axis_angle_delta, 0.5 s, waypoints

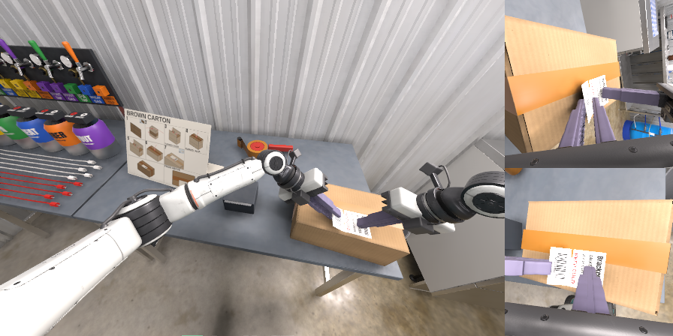R 379 -324 900, 26 27 -93, -28 -89 -35, 0. L 404 -241 911, -20 -75 -63, -18 -60 78, 14. Base. Head 0 46. Camera 150 0 1365, 70 0 -72, 0 -100 0

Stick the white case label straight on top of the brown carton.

right position: 0.0 -0.1 -0.4; rotation: -0.80 0.51 -0.30 0.2
left position: 0.2 0.9 0.4; rotation: 0.81 -0.43 -0.40 1.3
base: 0.0 0.0 0.0
